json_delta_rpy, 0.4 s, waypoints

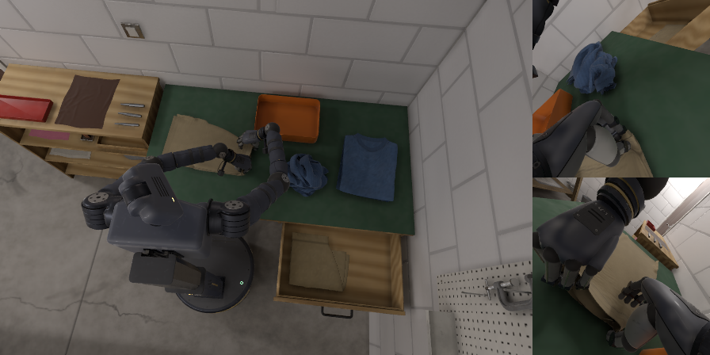R 571 -209 829, 1 9 -100, 4 99 9, 59, tips 15 10 124, 21 84 125, 4 83 125, -13 82 122, -28 84 109. L 436 -199 818, 1 0 -100, 7 100 0, 0, tips 14 -30 123, 21 -45 124, 4 -45 124, -13 -47 122, -28 -49 109. Base. Camera -186 -345 2361, 36 2 -93, 6 -100 0

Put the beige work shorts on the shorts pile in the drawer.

{"right": {"position": {"x": -0.3, "y": -0.5, "z": -2.8}, "rotation": {"roll": 0.1, "pitch": 0.0, "yaw": 0.0}, "grip": 0.58, "thumb": {"thumb_x": 0.0, "thumb_y": 2.0, "thumb_z": 0.0}, "index": {"index_x": 0.3, "index_y": -1.0, "index_z": 0.2}, "middle": {"middle_x": 0.1, "middle_y": -1.2, "middle_z": 0.0}, "ring": {"ring_x": 0.0, "ring_y": 0.5, "ring_z": -0.1}, "little": {"little_x": 0.0, "little_y": 0.6, "little_z": -0.4}}, "left": {"position": {"x": -1.2, "y": -0.9, "z": -3.2}, "rotation": {"roll": -0.2, "pitch": 0.2, "yaw": 0.0}, "thumb": {"thumb_x": 7.0, "thumb_y": -42.1, "thumb_z": -21.2}, "index": {"index_x": -3.1, "index_y": 20.6, "index_z": -12.1}, "middle": {"middle_x": 1.6, "middle_y": 10.2, "middle_z": -6.1}, "ring": {"ring_x": -0.1, "ring_y": -1.1, "ring_z": -0.3}, "little": {"little_x": 0.1, "little_y": 0.0, "little_z": 0.0}}}
